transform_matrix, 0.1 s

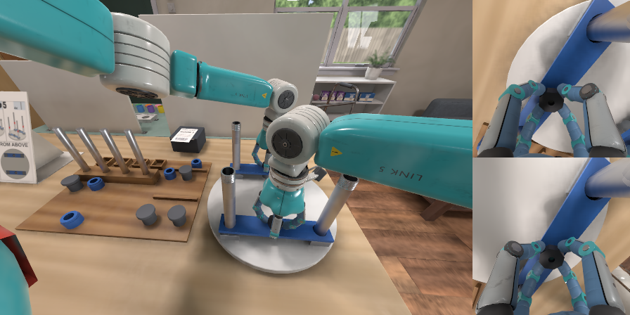R 365 79 856, 0 0 -100, -98 -22 0, 29, tips 0 -21 123, 21 0 123, 0 22 123, -21 0 123. L 541 172 855, 0 0 -100, 25 -97 -1, 27, tips 0 20 123, 20 0 123, 0 -21 122, -21 0 122. Base. Head 32 36. Camera 151 47 1174, 69 43 -59, 53 -85 0
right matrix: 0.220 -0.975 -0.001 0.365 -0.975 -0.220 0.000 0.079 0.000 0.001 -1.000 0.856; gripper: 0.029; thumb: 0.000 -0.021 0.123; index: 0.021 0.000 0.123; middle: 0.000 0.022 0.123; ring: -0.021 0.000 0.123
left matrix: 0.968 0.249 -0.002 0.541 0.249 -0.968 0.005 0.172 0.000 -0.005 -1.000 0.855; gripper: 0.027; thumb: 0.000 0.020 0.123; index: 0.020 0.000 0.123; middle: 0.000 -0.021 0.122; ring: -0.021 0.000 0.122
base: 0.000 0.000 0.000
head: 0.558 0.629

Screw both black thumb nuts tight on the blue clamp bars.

right matrix: 0.338 -0.941 -0.002 0.364 -0.941 -0.338 0.000 0.079 0.000 0.002 -1.000 0.856; thumb: 0.000 -0.022 0.123; index: 0.022 0.000 0.123; middle: 0.000 0.023 0.123; ring: -0.022 0.000 0.123
left matrix: 0.934 0.357 -0.003 0.539 0.357 -0.934 0.005 0.171 -0.001 -0.005 -1.000 0.856; gripper: 0.029; thumb: 0.000 0.022 0.123; index: 0.021 0.000 0.123; middle: 0.000 -0.022 0.122; ring: -0.022 0.000 0.122
